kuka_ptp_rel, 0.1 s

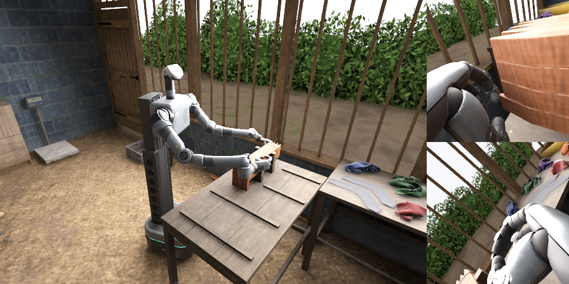R joints 43 26 -19 58 117 -47 8, 729 -59 1049, -11 99 -6, 99 11 -2, 0, tips 18 35 107, 24 53 109, 6 45 65, -13 42 58. L joints 24 20 6 63 28 -32 18, 723 397 856, 40 -30 -87, -87 -41 -26, 6, tips 18 -30 107, 25 -62 109, 6 -44 75, -13 -41 66. Torso joints 728. Base. Camera 873 -1435 1815, -30 85 -44, 94 34 0

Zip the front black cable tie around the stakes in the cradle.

L: PTP_REL {A1 -0.22, A2 -0.23, A3 0.03, A4 0.41, A5 -0.43, A6 -0.11, A7 0.27}
L: GRIP(6.4)
